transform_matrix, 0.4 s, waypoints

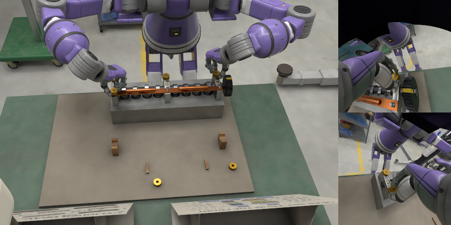R 422 -249 156, 0 -1 -100, -72 70 -1, 19, tips 15 29 124, 24 62 125, 6 63 125, -10 40 64. L 356 125 153, 0 1 -100, 89 45 0, 23, tips 16 -29 124, 24 -67 125, 6 -67 125, -10 -41 62. Base. Camera 1261 -134 1001, -65 6 -76, 8 100 1
right matrix: -0.697 -0.717 -0.001 0.422 -0.717 0.697 -0.010 -0.249 0.008 -0.006 -1.000 0.156; gripper: 0.019; thumb: 0.015 0.029 0.124; index: 0.024 0.062 0.125; middle: 0.006 0.063 0.125; ring: -0.010 0.040 0.064
left matrix: -0.449 0.893 -0.003 0.356 0.893 0.449 0.005 0.125 0.006 -0.001 -1.000 0.153; gripper: 0.023; thumb: 0.016 -0.029 0.124; index: 0.024 -0.067 0.125; middle: 0.006 -0.067 0.125; ring: -0.010 -0.041 0.062
base: 0.000 0.000 0.000

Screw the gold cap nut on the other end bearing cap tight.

right matrix: -0.991 0.131 -0.007 0.421 0.131 0.991 -0.010 -0.250 0.006 -0.010 -1.000 0.156; gripper: 0.003; thumb: 0.016 0.040 0.121; index: 0.023 0.057 0.124; middle: 0.006 0.057 0.124; ring: -0.010 0.040 0.060
left matrix: -0.986 0.167 -0.001 0.355 0.167 0.986 -0.004 0.125 0.001 -0.005 -1.000 0.154; gripper: 0.027; thumb: 0.016 -0.028 0.124; index: 0.024 -0.068 0.125; middle: 0.006 -0.068 0.125; ring: -0.010 -0.041 0.065
